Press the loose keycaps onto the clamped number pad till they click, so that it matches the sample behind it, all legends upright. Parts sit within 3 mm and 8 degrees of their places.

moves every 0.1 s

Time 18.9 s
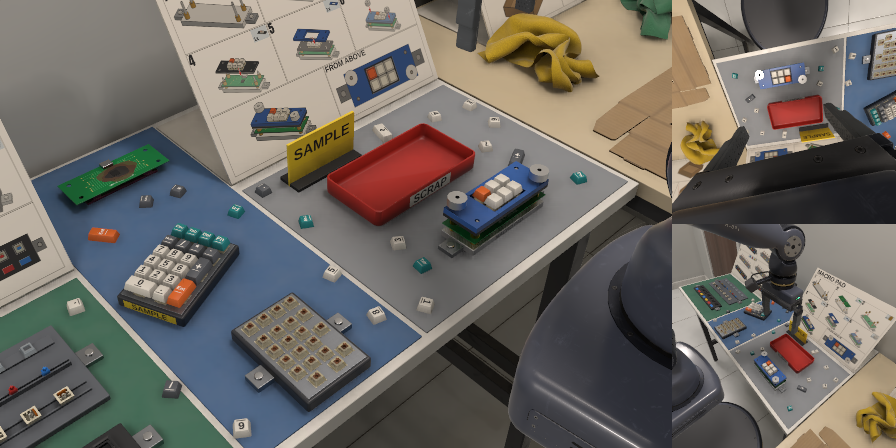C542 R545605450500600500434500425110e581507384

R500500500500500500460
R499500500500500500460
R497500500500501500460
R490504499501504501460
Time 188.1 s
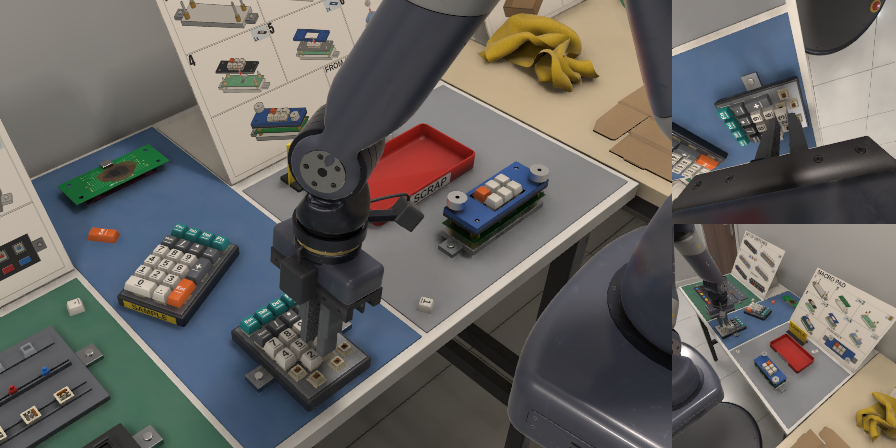C542 R495659382491599492566500425015e533524382

R502504501
R502504501
R501504501
R501503500
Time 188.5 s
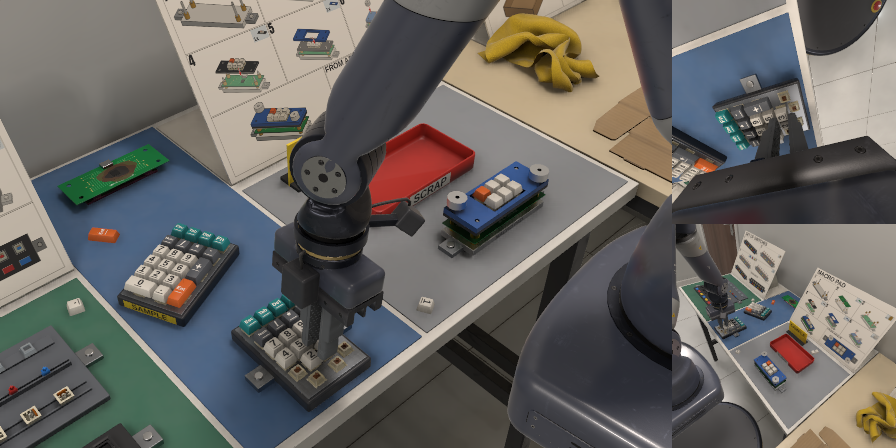C542 R495661382491599492566500425015e531525382

R501502500
hold
hold
R501500500500500500510
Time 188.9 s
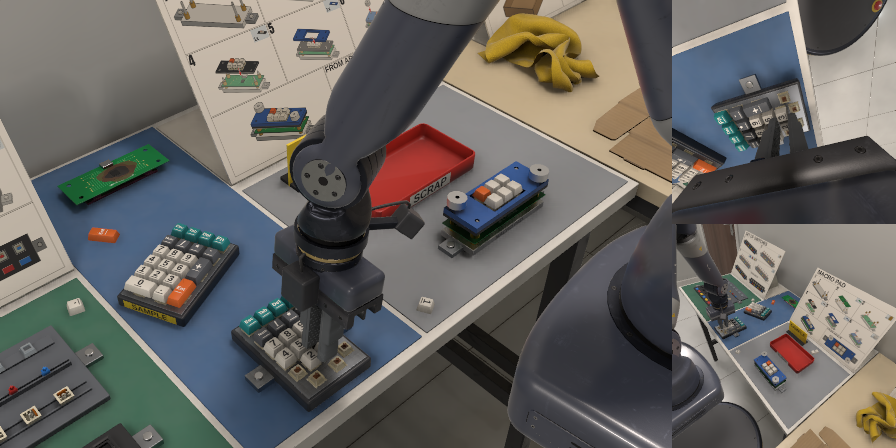C542 R495662382491599492566500425015e531525382

hold
hold
hold
hold
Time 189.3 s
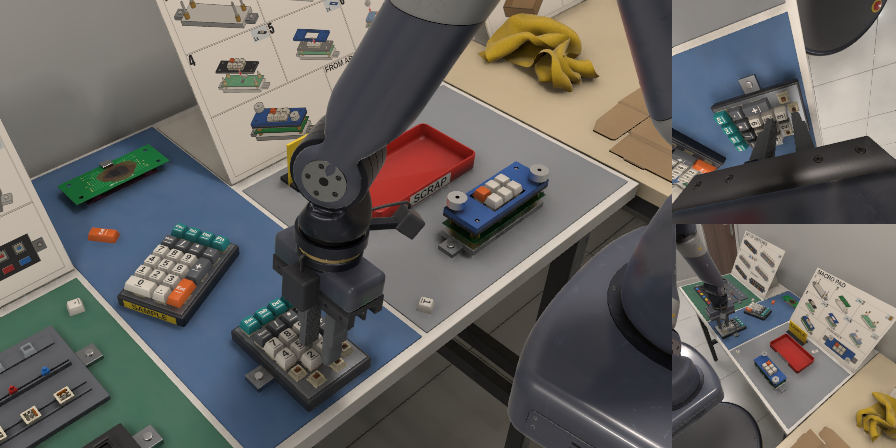C542 R495662382491599492566500425024e531525382

R501497500501500497500
R502494500502500494500
R509495498504500493500
R515498496504500493500
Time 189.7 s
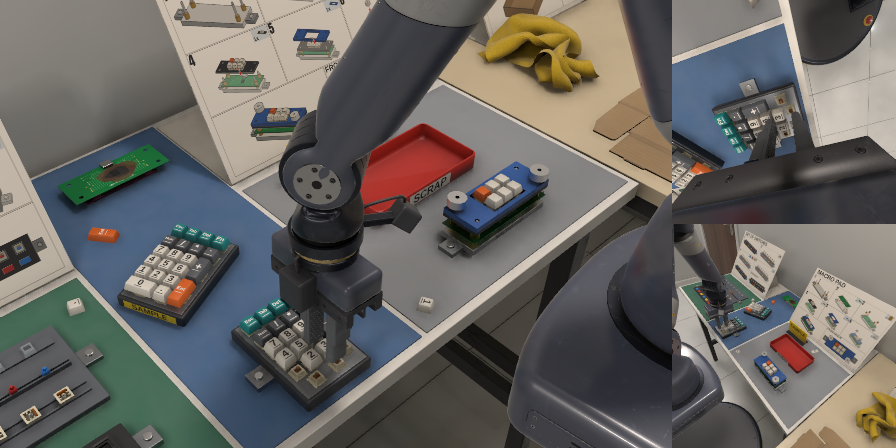C542 R497660381499600496566498425025e531525380

R512503497
R505508499
R501510500
R501510500
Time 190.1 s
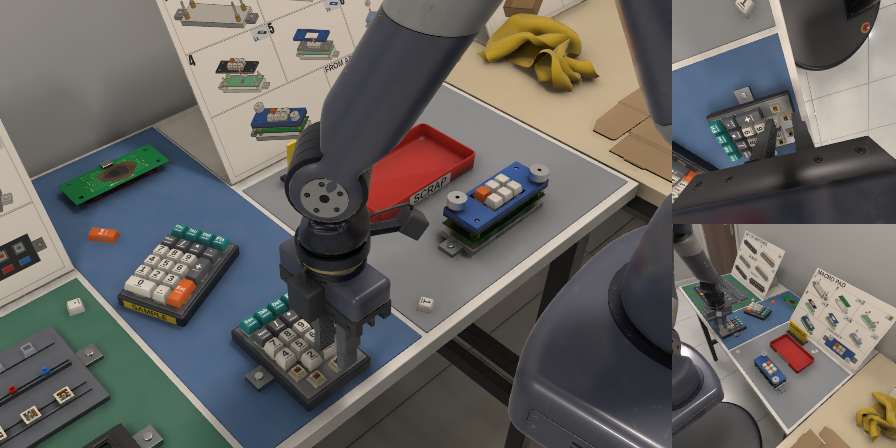C542 R499662381501600498566497425024e530525379

R501510500
hold
hold
R501503500499500498504
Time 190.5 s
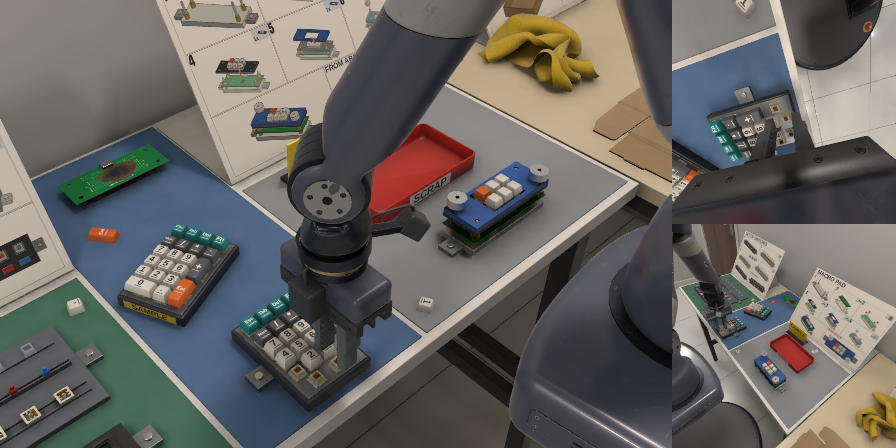C542 R499662381501600498566498425024e530525379

R500496500
R497494502
R494493506499502500500
R483491514499506501500
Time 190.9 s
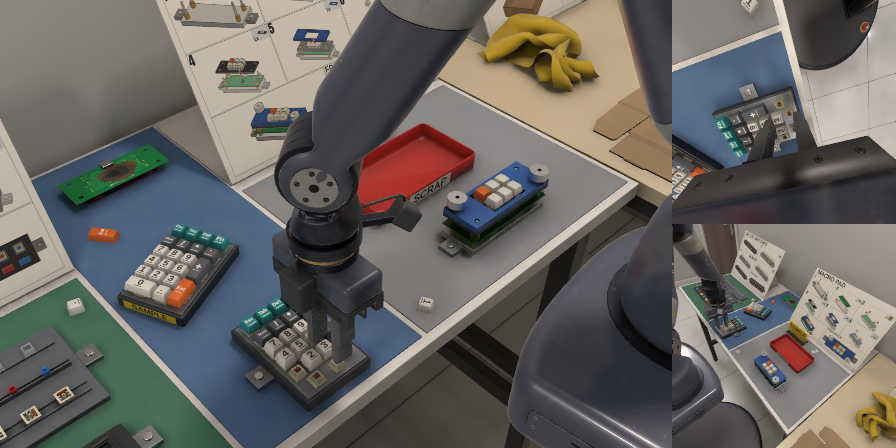C542 R497660382502600497564496424028e531525379

R471488522499510502500
R459490530499514502500
R452494535500516502500
R449498538500517502500
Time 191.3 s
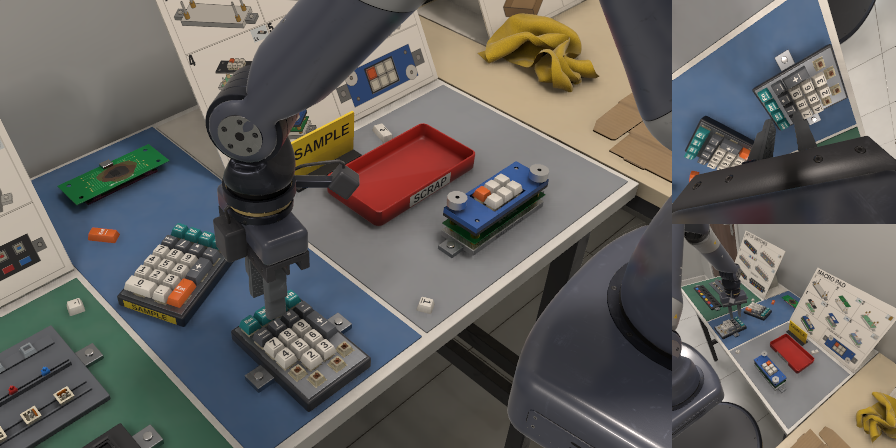C542 R478656396499600496547497412028e528528386

R447499539500518503500
R449500538500517503500
R449500538500517503500
R449500538500517503500
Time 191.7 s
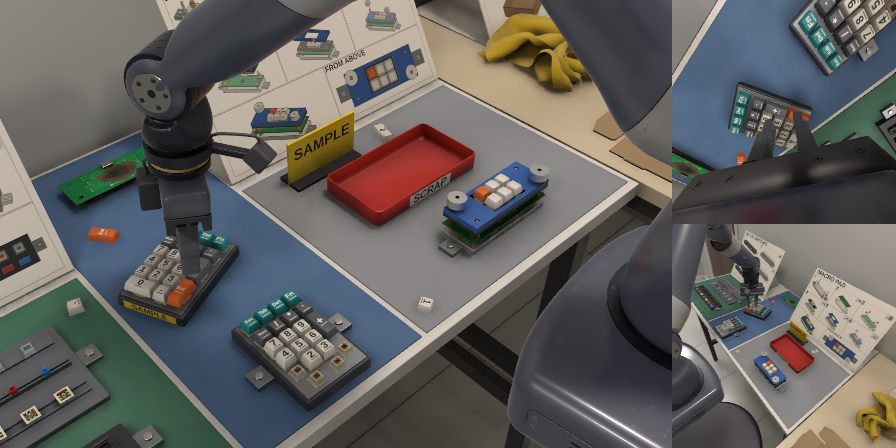C542 R455656413494600496522498402028e519539394

R448500539501517503500
R450500538501517503500
R451500537501517504500
R458504532501514503500
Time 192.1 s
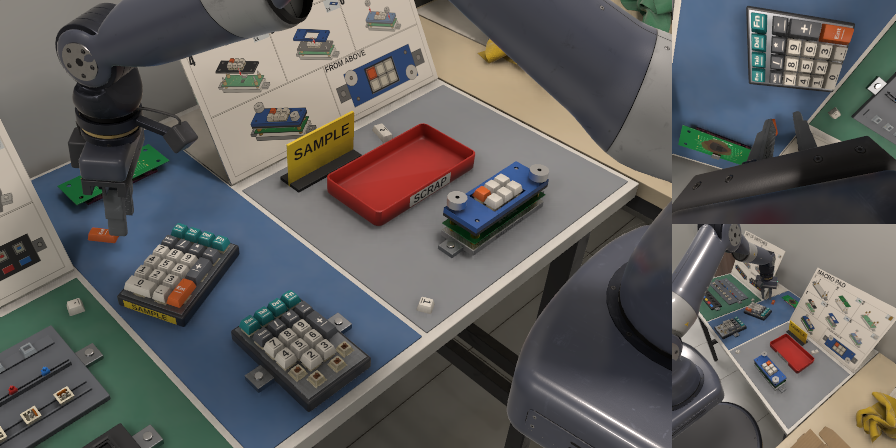C542 R433656429490599499497499400028e510555402

R464509527501512503500
R475514519501509502500
R485515512501505501500
R494511505501502501500
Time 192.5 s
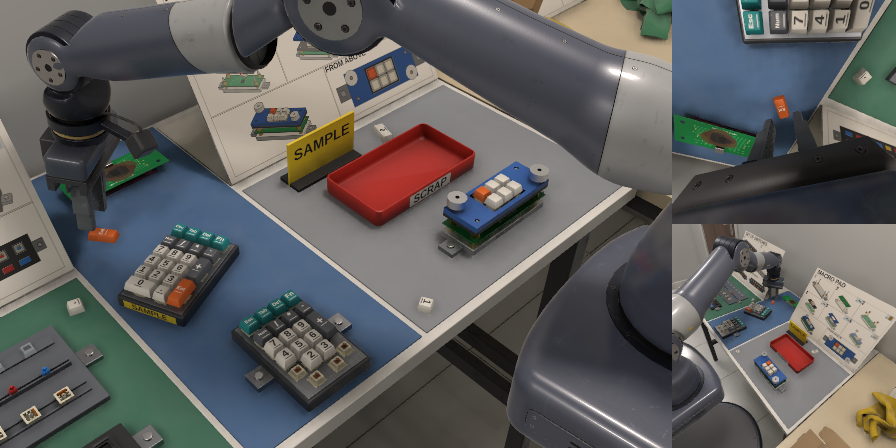C542 R424662437489599501486499401028e504573406

R498506501
hold
hold
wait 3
R502499500
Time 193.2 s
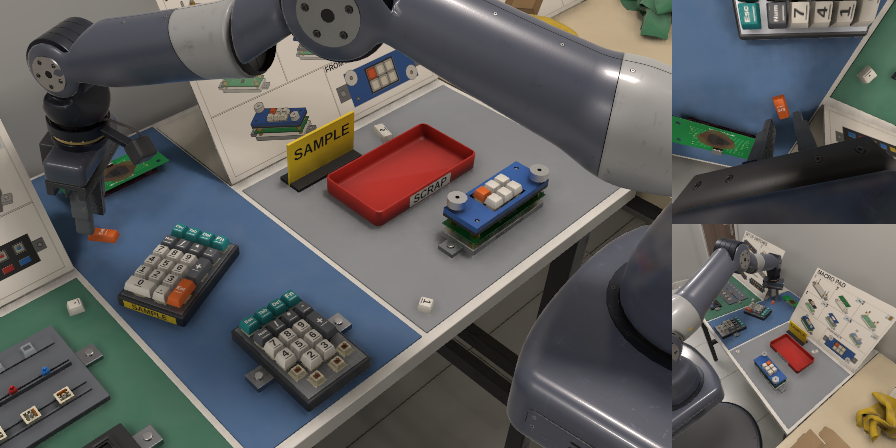C542 R423663437488599502486500401028e503574406

hold
hold
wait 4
R501502500500501500497
R501506500
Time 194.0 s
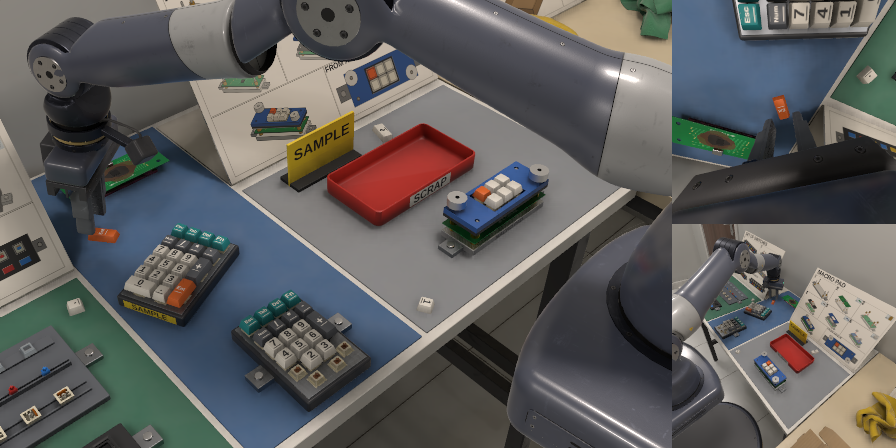C542 R423664437488599502485500401025e503575406

R502509500500501500497
R502508500
R501505500500501501497
R500502501
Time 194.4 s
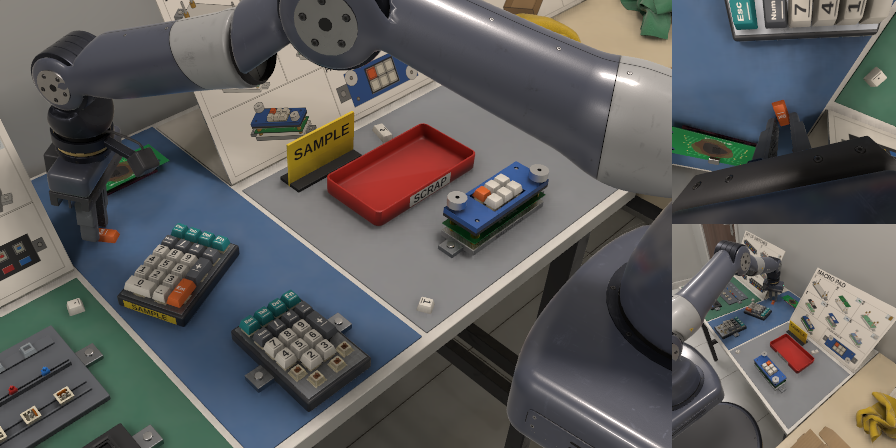C542 R424667437488599502484500401019e503576406

R501500501500500500497
hold
R501499500500500500497
hold
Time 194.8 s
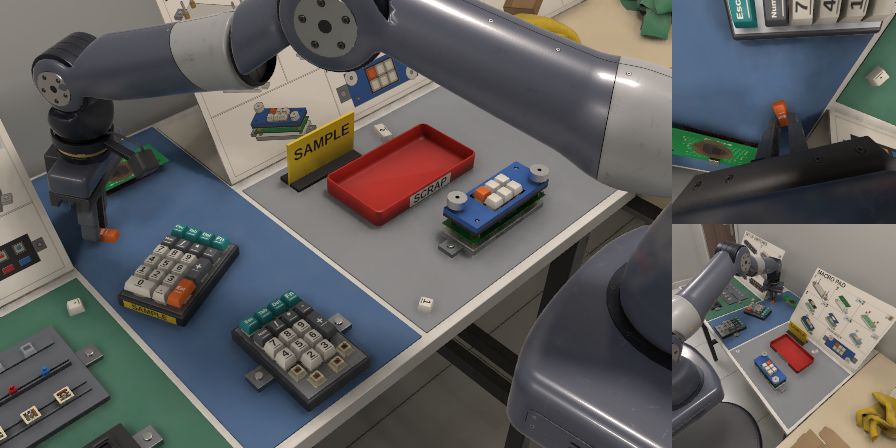C542 R424668437488599502484500401014e503577406

R501499499500500500496
R501497499
R502493500500500501496
R504485499
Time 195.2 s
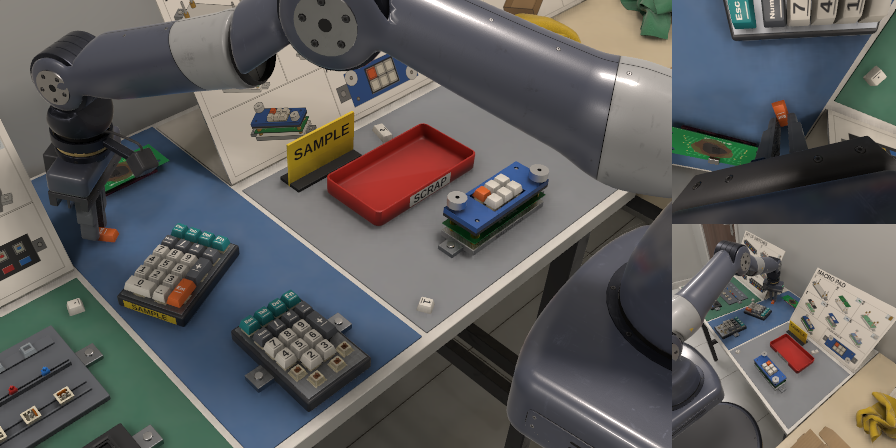C542 R424667437488599502484500401014e503576406

R508477496500502500500
R519475488500505500500
R531478481500507500500
R543485474500510500500
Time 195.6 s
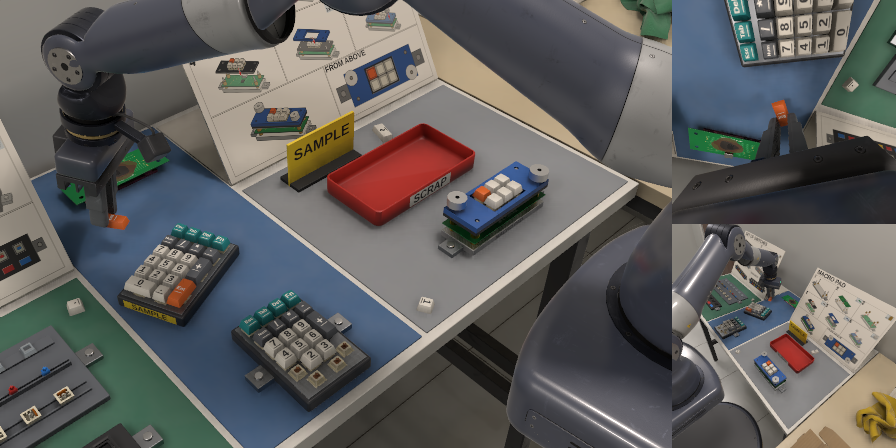C542 R431657432487599503477500403014e508560403

R550493469500513499500
R555497465500513499500
R555499465499513499500
R556499465499514499500
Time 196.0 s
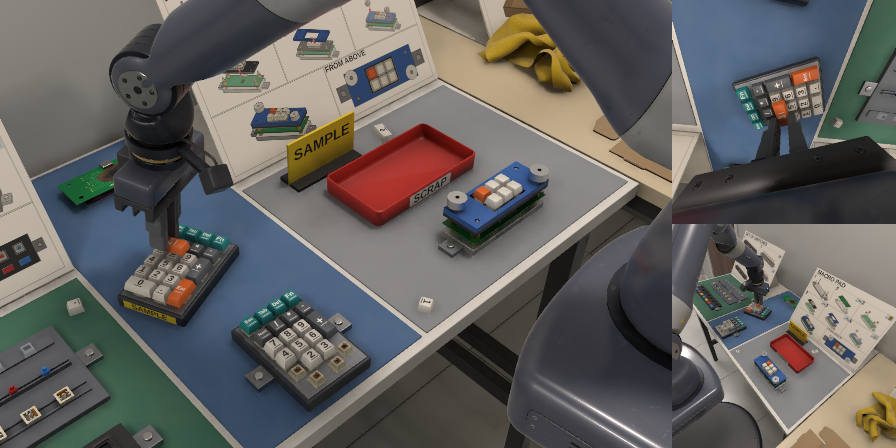C542 R453656418488599505459500409014e518540395

R556499465500514499500
R555499466500513500500
R555500466500513500500
R554500466499513499500
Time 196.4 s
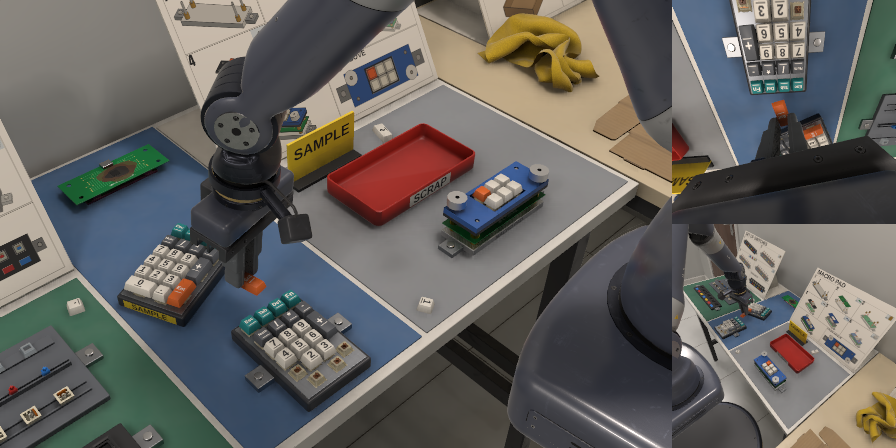C542 R476656403489599508441500419014e528528387

R552499467499513499500
R546499472500512500500
R538499477500510500500
R526500484499506499500
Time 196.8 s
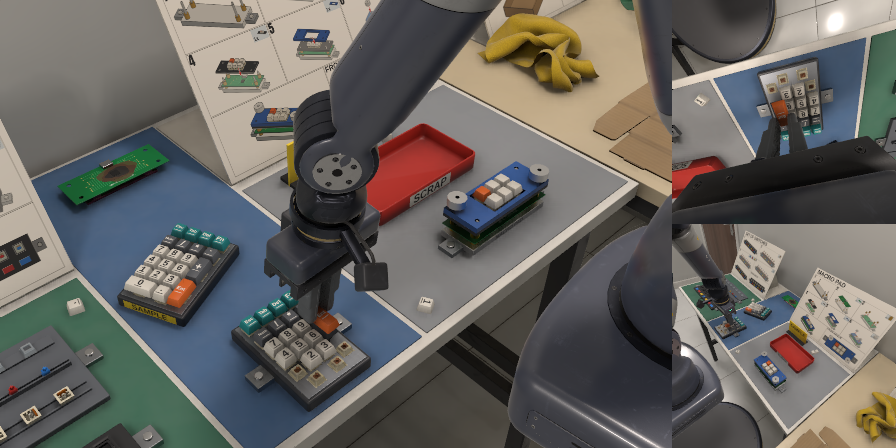C542 R496656390491599509428500431014e536521380

R517502490499504499500
R508505496
R504507499
R501506500
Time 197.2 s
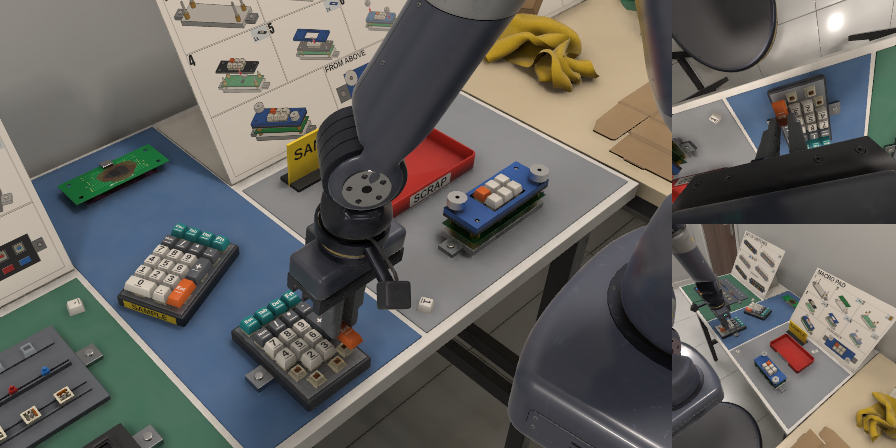C542 R500658387492599509425500433014e536522379

R500503500
hold
R501500501
hold
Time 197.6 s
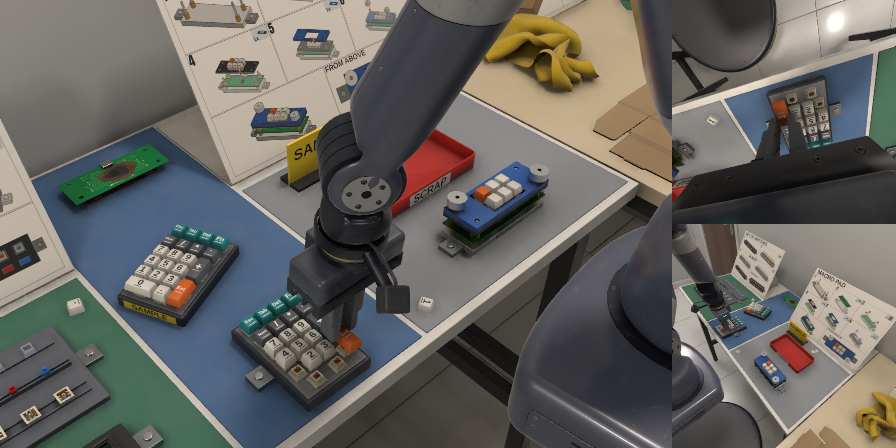C542 R500659387492599509425500433014e535522379

hold
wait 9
R500503500
R501505500
R501505501
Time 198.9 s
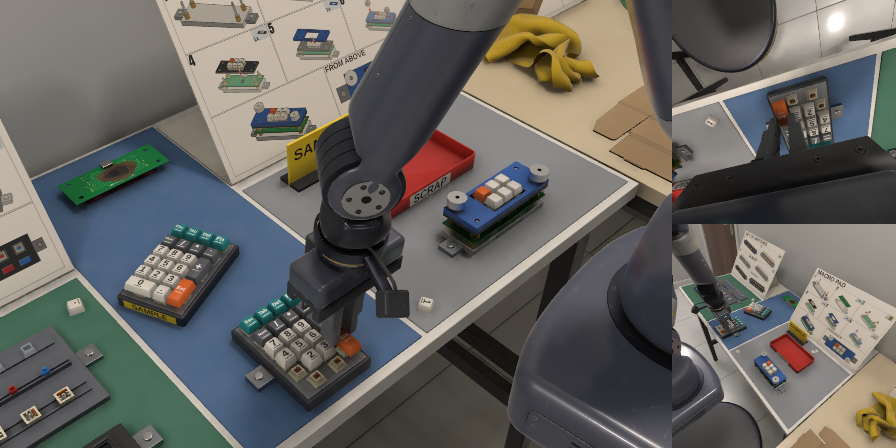C542 R500661387492599509425500433014e533523379

R501503501
R501503500
R501502500
hold
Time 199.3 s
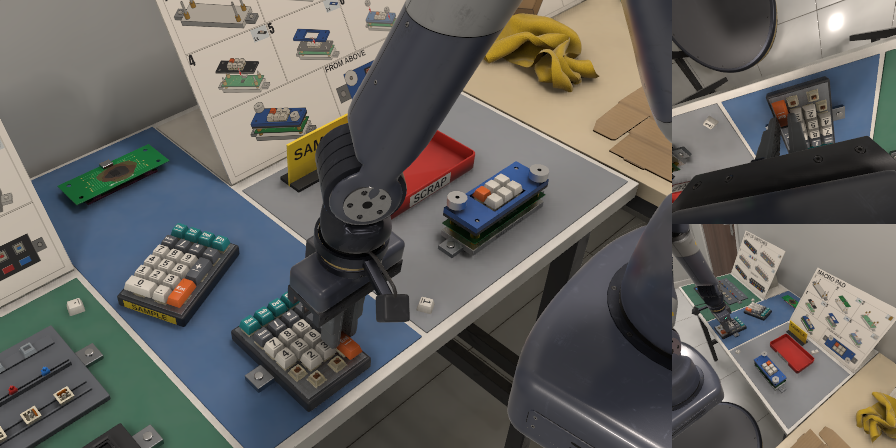C542 R500662387492599509425500433014e532524379

hold
R501500501500500500510
hold
hold
hold
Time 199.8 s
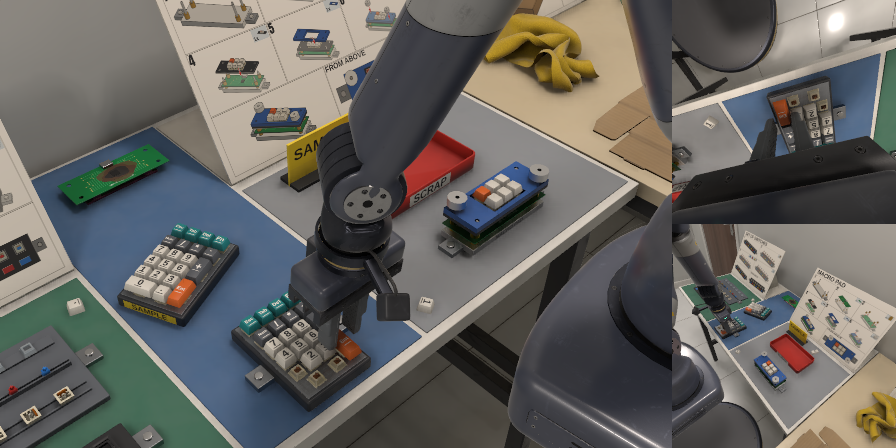C542 R500662387492599509425500433024e532524379

R500498500500500499500
R501495501498501496500
R506494501496501494500
R514496502495500493500
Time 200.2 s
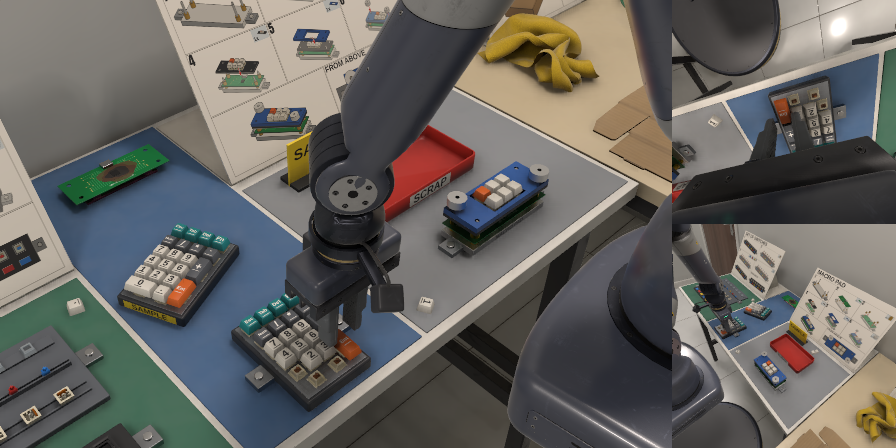C542 R501660387497600506425502434024e533523380

R515501503496500495500
R508507502498500498500
R503509501
R501509500
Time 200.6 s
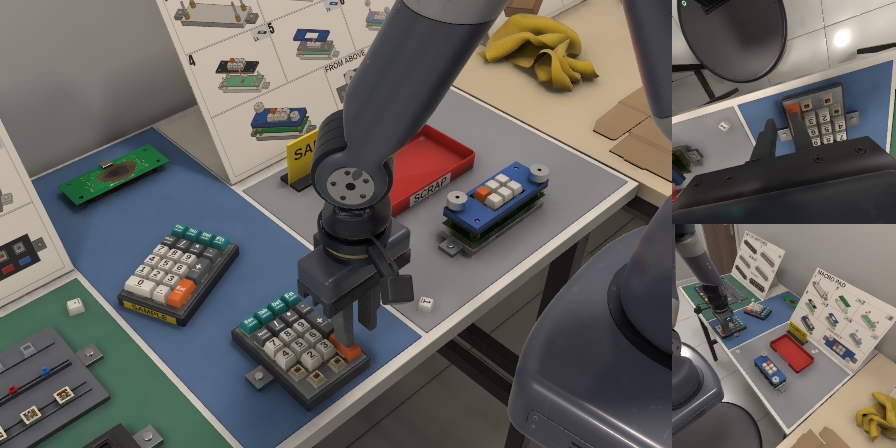C542 R505662388502600502425503434024e532524382

R501510500
hold
hold
R501503501501500498505
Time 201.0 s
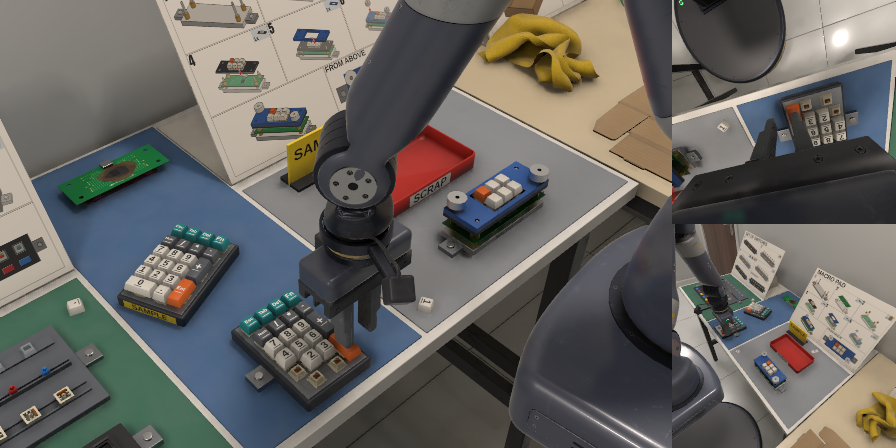C542 R505662388501600502425502434023e532524382

R501496501
R501493504
R501491509500501500500
R503484522500502501500
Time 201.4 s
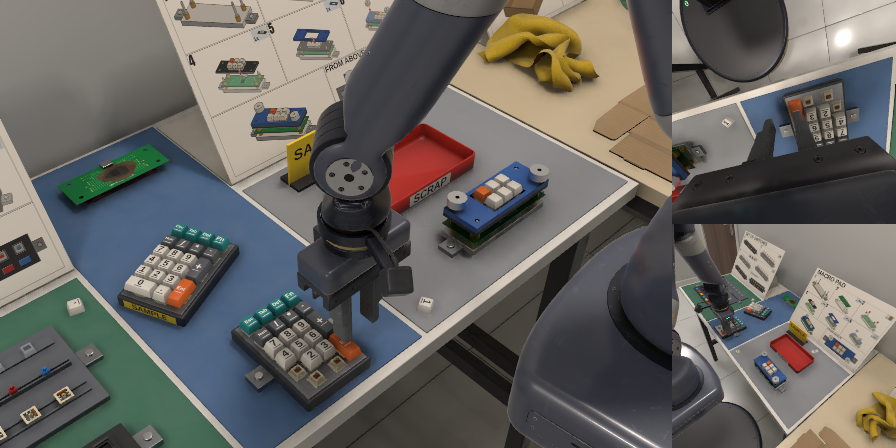C542 R505660390502600502425503434028e534523383

R505477536501503501500
R507476550502504501500
R507479560502505502500
R508486564501506502500
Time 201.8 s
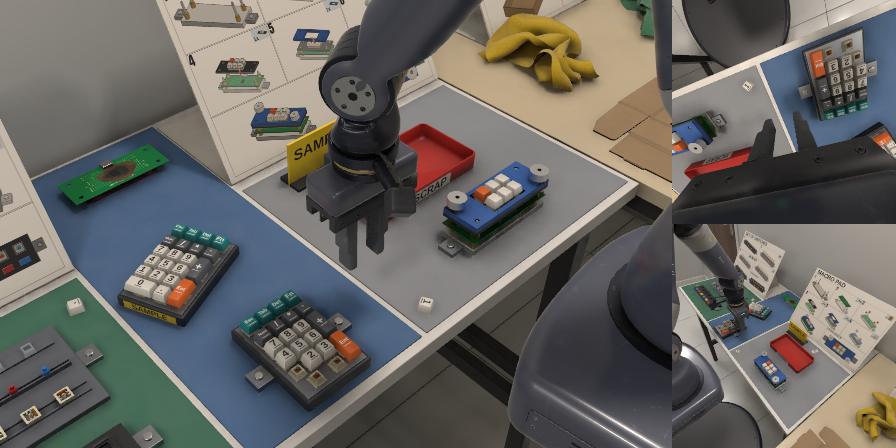C542 R507650410500600504421502439028e545518391

R508493564501506502500
R508498565502505501500
R507500564503505501500
R508501564502506501500
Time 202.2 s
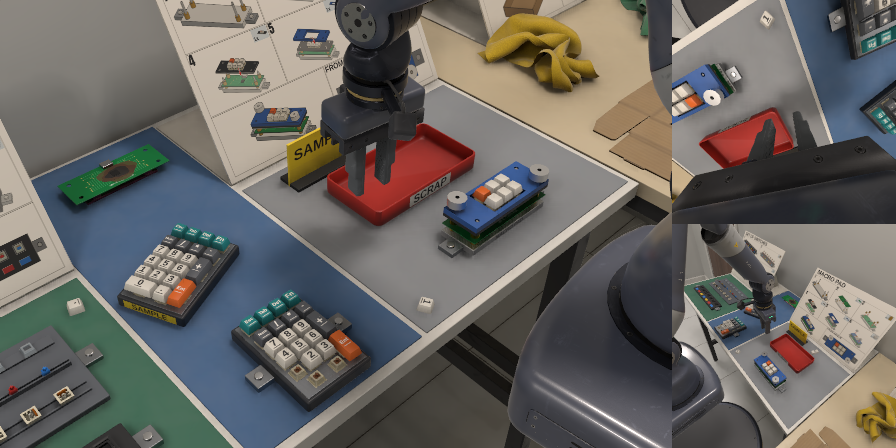C542 R511648438498600505416501445028e548520405

R508500564502505502500
R508500565503505502500
R508501565503506501500
R507504564502506501500
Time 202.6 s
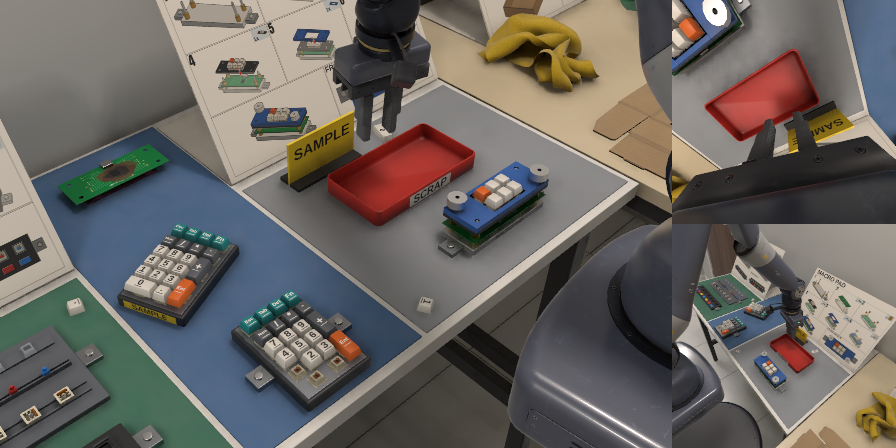C542 R514648466496600508412501453028e550526418

R507508561502505502500
R507517555502504501500
R506525544502504501500
R503529531502503501500
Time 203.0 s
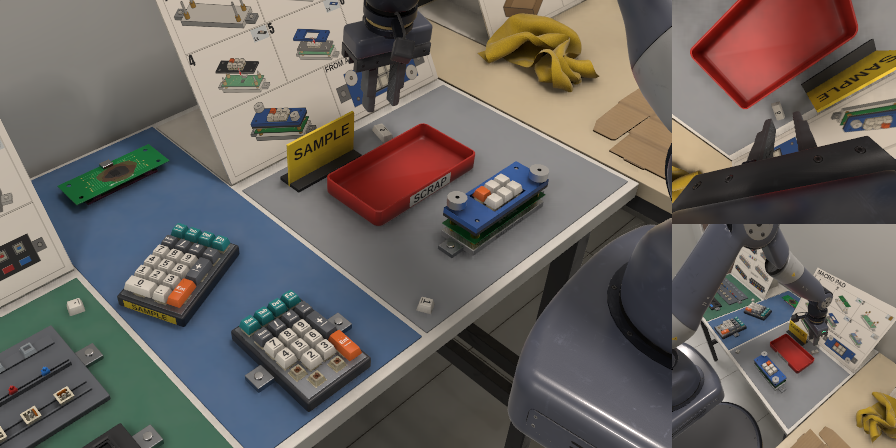C542 R517655490495599510409500459028e550537433

R502525518
R501517508
R501508503
R500502500
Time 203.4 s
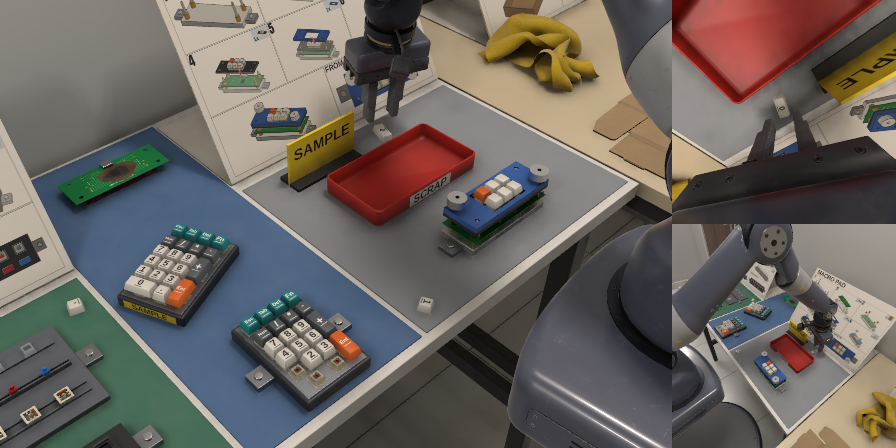C542 R518663495495599511408500460028e549544438

hold
hold
R501499499500501500500
hold
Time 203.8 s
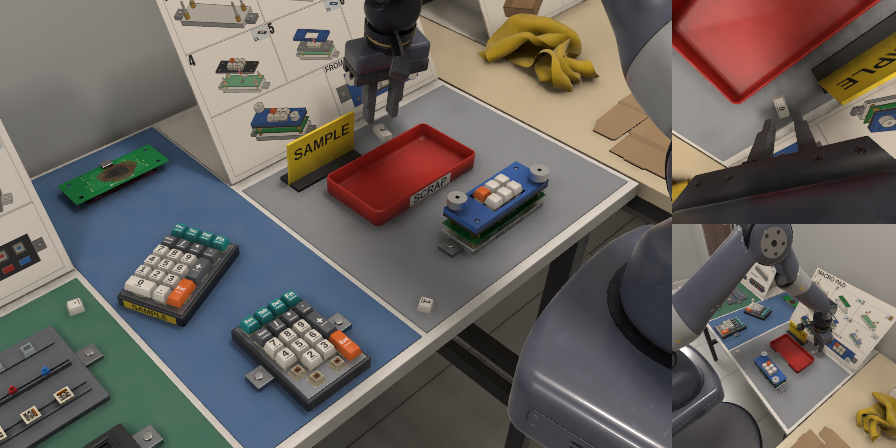C542 R518663495495599511408500460028e549544438

hold
hold
hold
R500500499
hold
hold
R501499499
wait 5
R501503499500499500497
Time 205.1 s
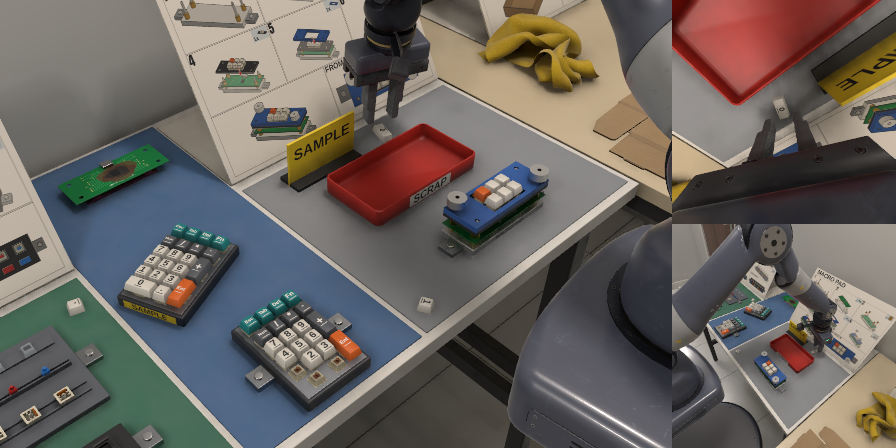C542 R517664495495599511408500460027e548544438

R501507499
R501509499500499500497
R501509500
R501506500501499500497
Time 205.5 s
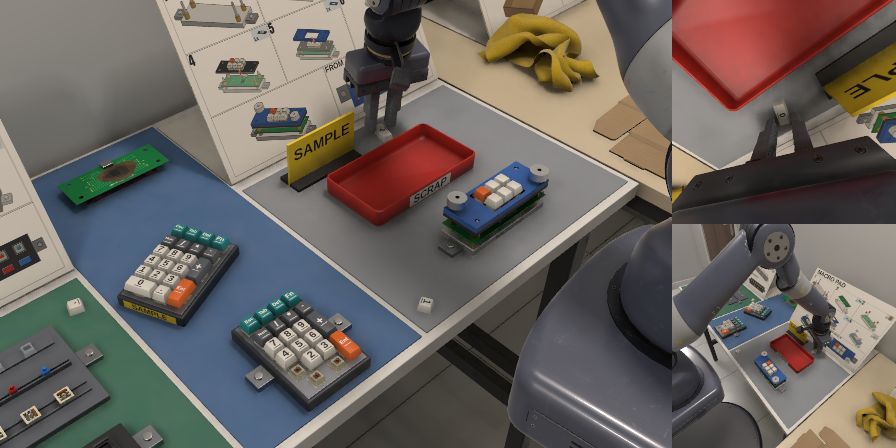C542 R518668495495599511409500459019e548546439

R501503499
R500501499500500500497
hold
R500499499500500501497
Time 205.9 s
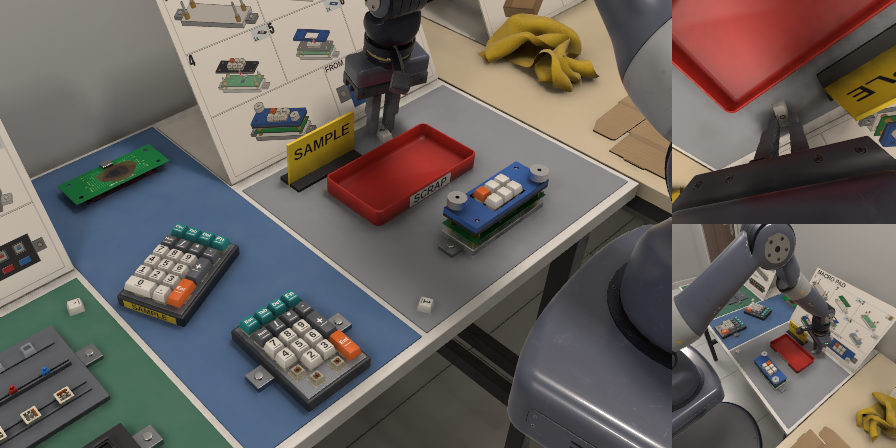C542 R518668495495599511409500459016e547547440

R501499499
R501499500500500500500
hold
hold
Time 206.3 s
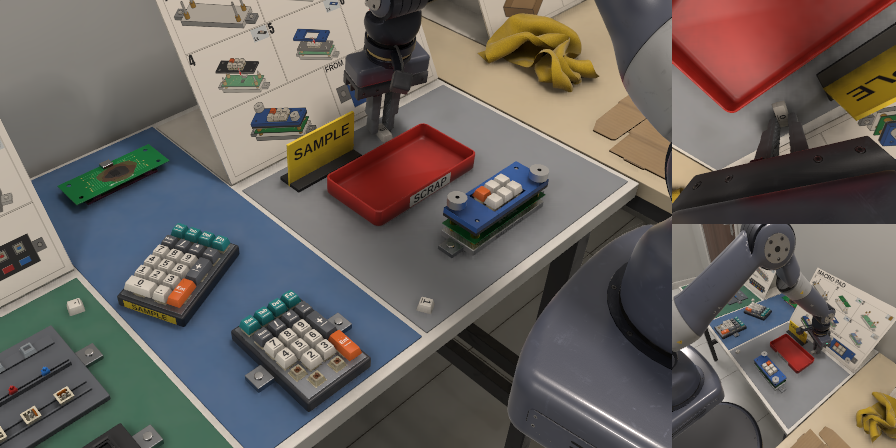C542 R518668495495599511409500459015e548547440

R501497499500500500496
R501493499
R500483496500501500500
R499473491500503500500
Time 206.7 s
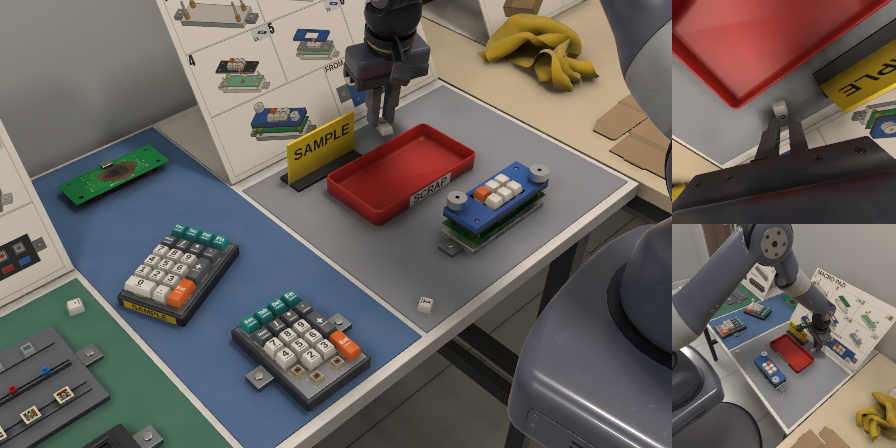C542 R517663494495599511408500460015e548544438

R497466479500507500505
R494463465500511500500
R492467451500515500500
R491476443500517500500
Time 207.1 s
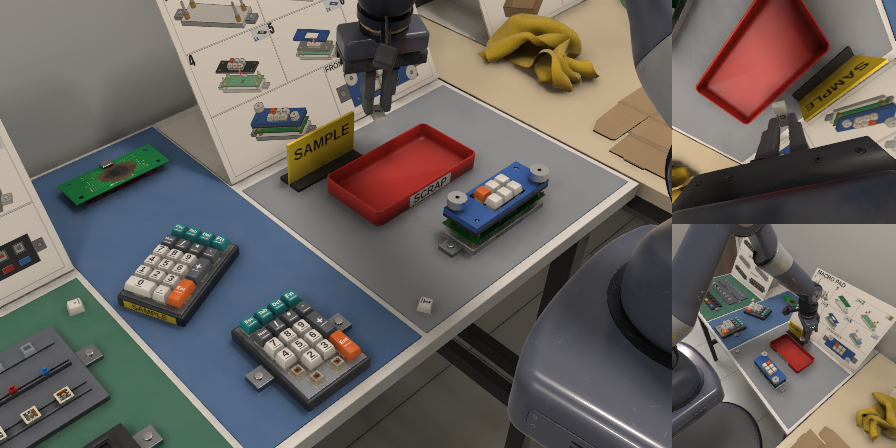C542 R514649477497599513403500477015e550531425

R490487439499518500500
R490494437499520500500
R490499438500520500500
R490500436500520500500
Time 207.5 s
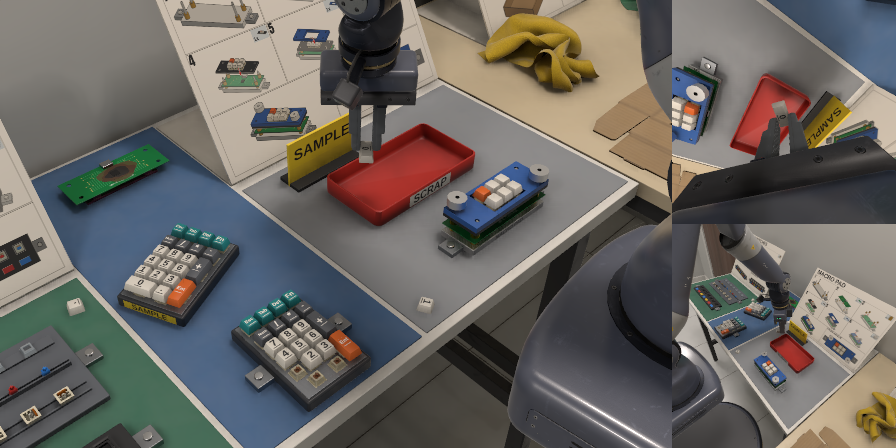C542 R510647450501599513400500506015e548523410

R489500436499519500500
R490499438499519500500
R490499437499520500500
R490500438499520501500
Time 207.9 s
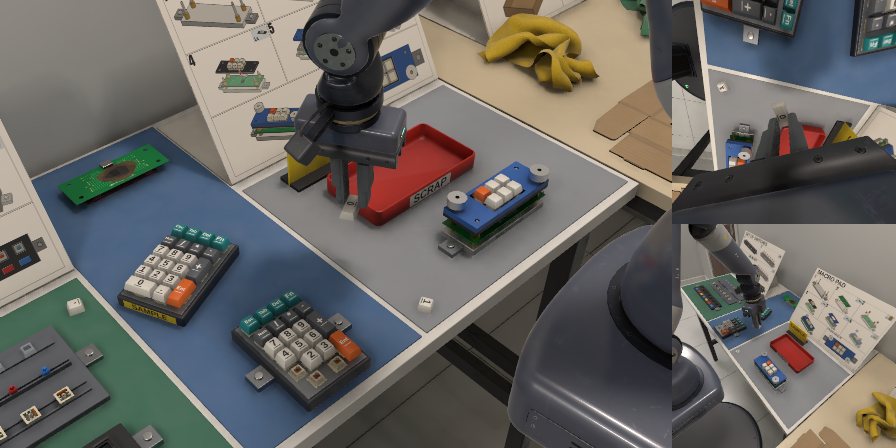C542 R505647422505599512406500535015e544519396

R489500437500520501500
R489500438500519500500
R489500437499519500500
R490500439499519500500
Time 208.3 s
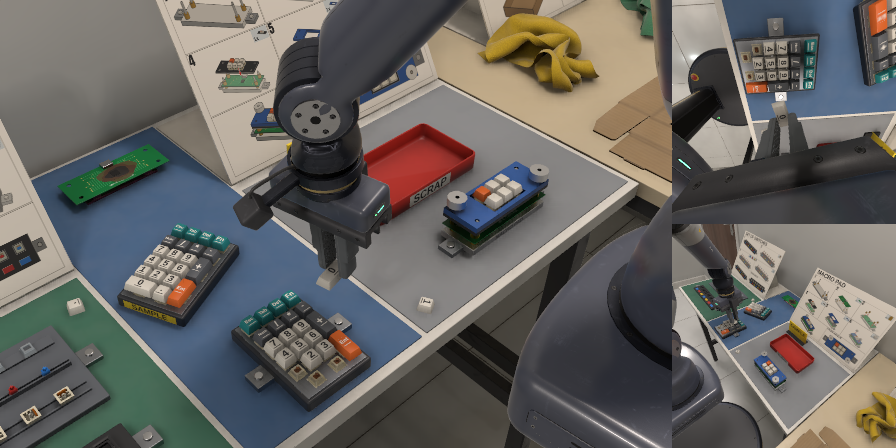C542 R500647395508599511420499560015e541518382

R491501448499517500500
R492504457499514501500
R495512470499510501500
R497520482499506500500
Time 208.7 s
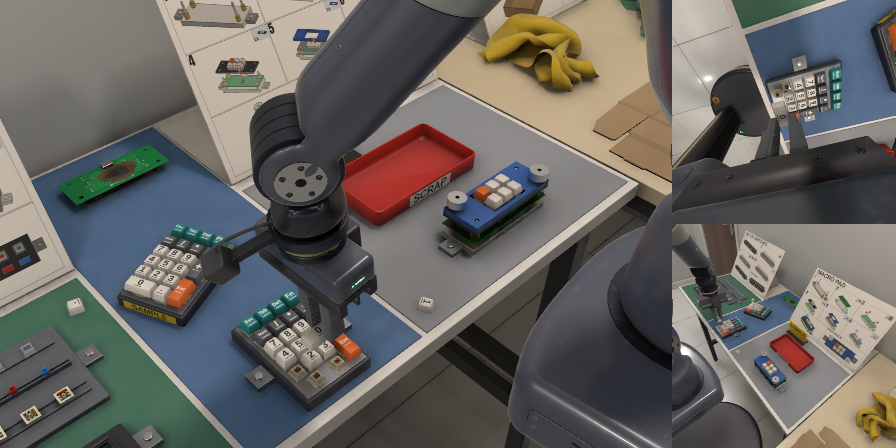C542 R497651378509599509432499574015e537520374

R498523492
R499521498
R500514500
R501507500
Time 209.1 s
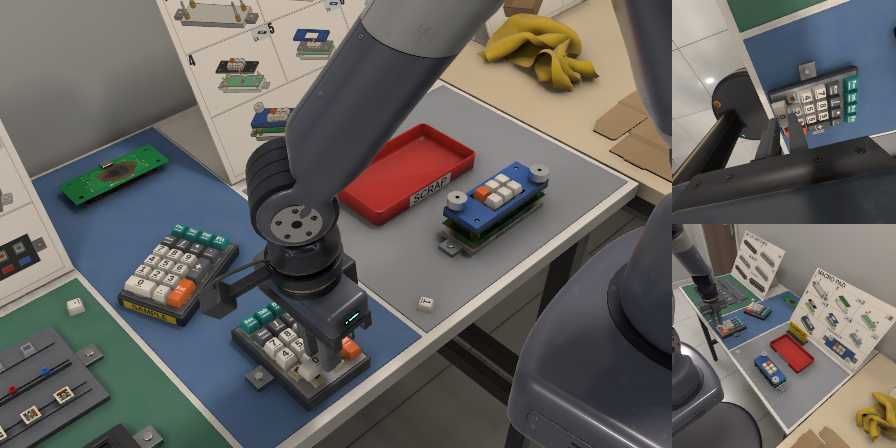C542 R496659377509599508433500575015e530526372

hold
R501501501
hold
hold
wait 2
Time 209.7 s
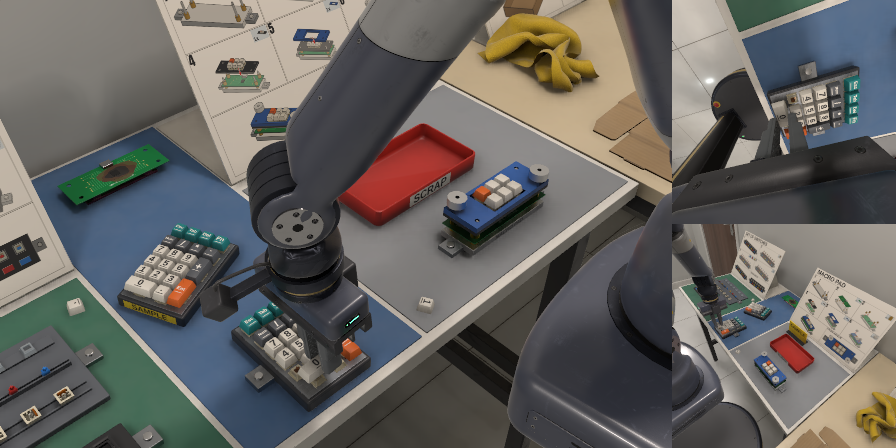C542 R496659377509599508433500574015e529526372

R501499501
hold
R501499501
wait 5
R501502500
R501504500500501500500
R501505500
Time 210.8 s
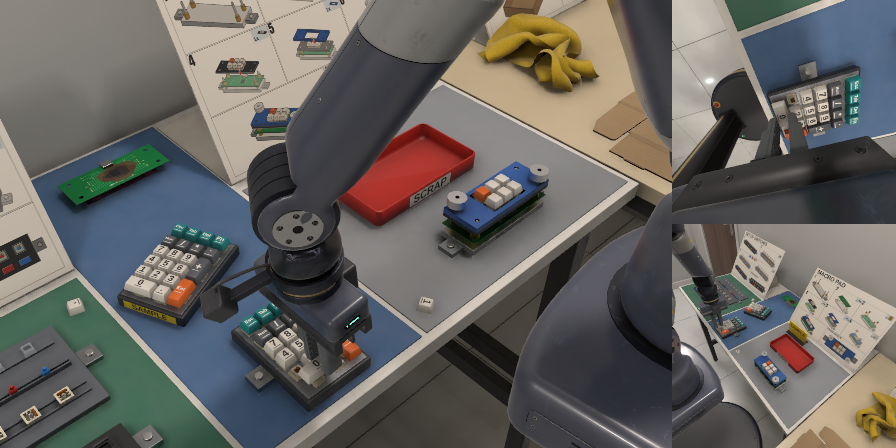C542 R496660377509599508434500575015e528527373

R501504501
R501503501
R501502500
R501501500
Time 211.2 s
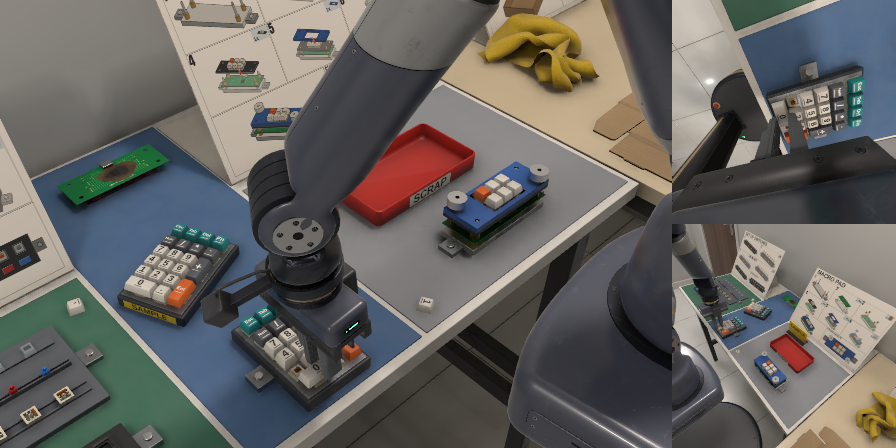C542 R496662377509599508434500575015e527528373

hold
hold
R501500500500500500510
hold
hold
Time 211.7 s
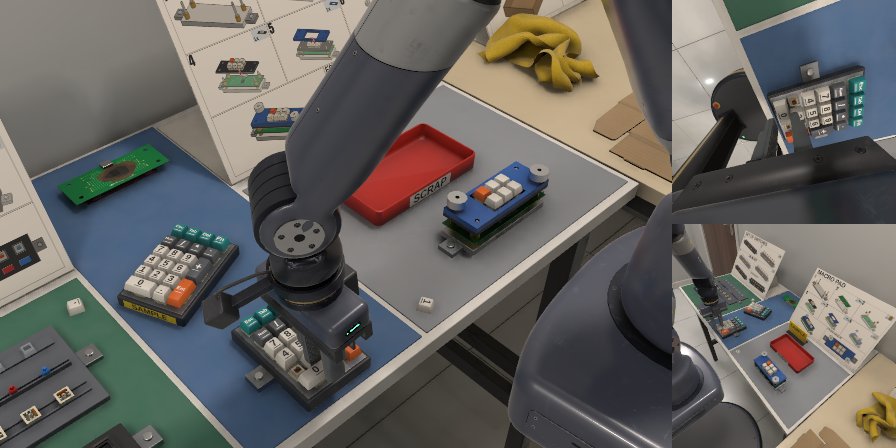C542 R496662377509599509434500575025e527528372

hold
R501498501498500502500
R501494501495500503500
R502493496493500504500
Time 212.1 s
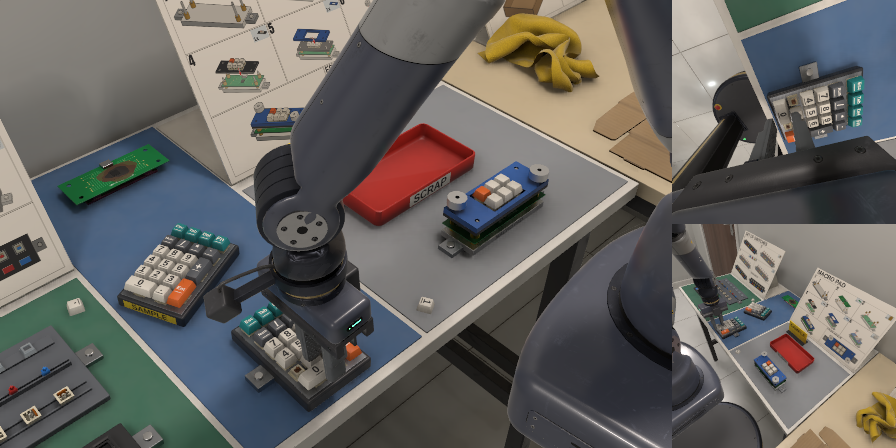C542 R496661377507600505434501575025e529526374

R503497488493500505500
R503502486495500504500
R503506492
R501509498
